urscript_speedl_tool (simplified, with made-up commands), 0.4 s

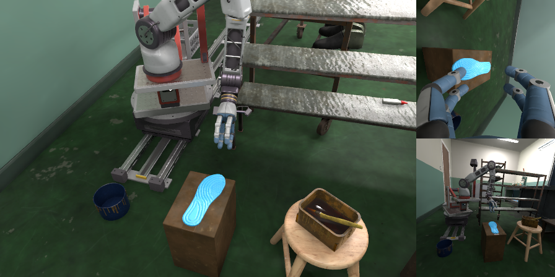R 2 774 859, -17 57 -80, -11 -82 -56, 69, tips 18 -43 147, 18 43 147, -18 43 146, -18 -43 147. Base. Camera 1228, -5 66 75, 100 7 0

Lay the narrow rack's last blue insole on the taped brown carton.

halt
